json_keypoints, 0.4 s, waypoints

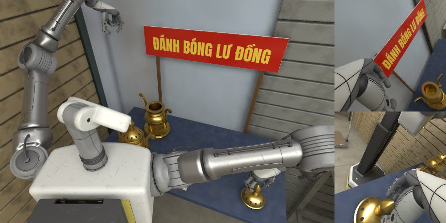R 199 -601 99, 1 0 -100, -11 99 0, 40, tips 14 22 134, 25 79 135, 6 79 136, -11 44 71. L 688 58 646, 0 0 -100, -62 79 0, 15, tips 16 -28 122, 18 -73 123, 7 -47 80, -11 -43 71. Base. Camera -305 -232 944, 78 4 -62, 2 -100 -3
{"right": {"points": [197.3, -600.2, 218.9, 201.9, -630.3, 99.0, 195.5, -570.7, 98.8], "thumb": [13.9, 22.4, 134.5], "index": [25.2, 78.7, 135.4], "middle": [6.2, 78.5, 135.6], "ring": [-10.8, 43.5, 71.1]}, "left": {"points": [688.3, 57.3, 765.9, 677.2, 71.7, 646.0, 699.0, 44.0, 645.8], "thumb": [16.0, -28.5, 122.3], "index": [17.6, -72.6, 123.3], "middle": [6.9, -47.2, 80.0], "ring": [-10.6, -43.3, 71.4]}, "base": [0.0, 0.0, 0.000]}

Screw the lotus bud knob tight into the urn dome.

{"right": {"points": [199.1, -600.5, 218.6, 223.8, -617.0, 98.6, 174.0, -584.2, 98.7], "thumb": [14.2, 22.4, 134.5], "ring": [-10.8, 43.2, 70.5]}, "left": {"points": [688.5, 57.2, 765.7, 677.4, 71.5, 645.8, 698.9, 44.1, 645.7], "thumb": [16.3, -28.7, 122.1], "index": [17.4, -72.4, 123.3], "middle": [6.9, -47.3, 80.2], "ring": [-10.7, -43.3, 71.5]}, "base": [-0.1, -0.1, 0.000]}
